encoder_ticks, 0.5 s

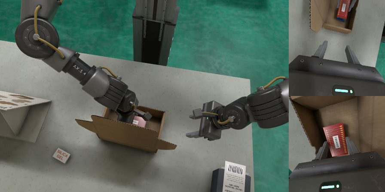R joints 62 0 -113 73 -51 -17 71, 430 19 63, 0 17 -99, 100 -2 0, 55. L joints 67 50 -95 105 -51 -3 47, 444 233 196, -1 -44 -90, -100 2 0, 58. Torso joints 939. Base. Camera 721 106 943, -42 -7 -90, -22 97 3
2758,2050,768,2876,1471,1854,2857,55,2805,2620,961,3241,1472,2018,2577,58,939,0,0,2048

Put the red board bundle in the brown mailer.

2742,2038,740,2833,1507,1870,2837,68,2804,2620,961,3240,1474,2018,2576,58,939,0,0,2048
